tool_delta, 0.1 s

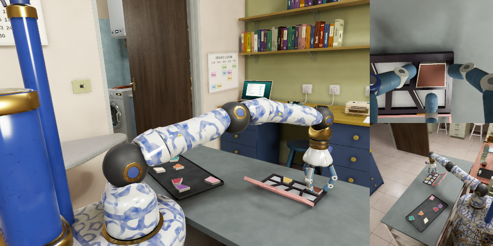R 443 474 821, -1 100 0, 17 0 -99, 45, tips 0 -31 147, 28 17 147, -25 14 146. Base. Camera 506, -1 25 97, 100 6 0

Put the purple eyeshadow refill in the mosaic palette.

R477492479500500492508t500495500i504501500m495502501 B500500500
